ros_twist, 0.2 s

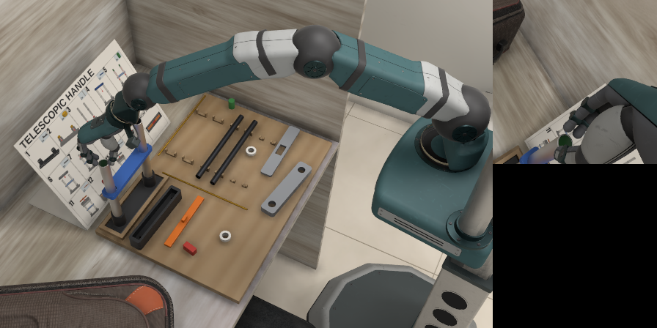R 695 407 298, -2 2 -100, 88 48 -1, 20, tips 15 27 124, 21 61 125, 4 64 125. Base. Camera -82 989 1456, 34 -51 -79, -83 -56 1

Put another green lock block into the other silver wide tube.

twist: {linear: {x: 0.000, y: 0.000, z: 0.000}, angular: {x: 0.00, y: 0.00, z: 0.00}}
gripper: {position: 0.032}
thumb: {thumb_x: 0.000, thumb_y: 0.012, thumb_z: 0.000}
index: {index_x: 0.000, index_y: 0.002, index_z: 0.000}
middle: {middle_x: 0.000, middle_y: -0.005, middle_z: -0.001}
cmd_vel: {linear: {x: 0.000, y: 0.000}, angular: {z: 0.00}}
